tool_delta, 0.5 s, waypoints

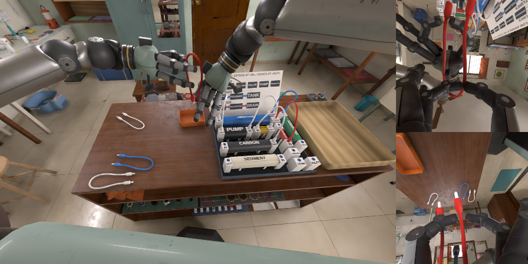R -4 328 396, -56 82 -11, 12 -5 -99, 12, tips 0 -17 129, 23 103 129, 0 13 130, -23 103 129. L -31 210 436, 98 17 13, -14 1 99, 0, tips 0 12 129, 23 -77 145, 0 -5 131, -23 -78 145. Base. Head 6 50. Camera 1475, 0 77 63, 100 0 0

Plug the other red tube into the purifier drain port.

R500500500500500500488t500506500i500500500m500491500r500500500 L500500500t500491495i500500500m500514490r500499499 B500500500
